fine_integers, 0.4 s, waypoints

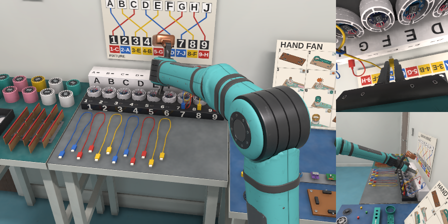R 924 -209 926, 70 -53 -48, 60 80 0, 13. Base. Camera -111 387 1607, 70 -39 -59, -49 -87 0
92404,-20883,92554,6627,19839,-3965,1285,0,0,0

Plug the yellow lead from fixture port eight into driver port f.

92371,-20922,91301,6625,19850,-3975,0,-6,-1,-2
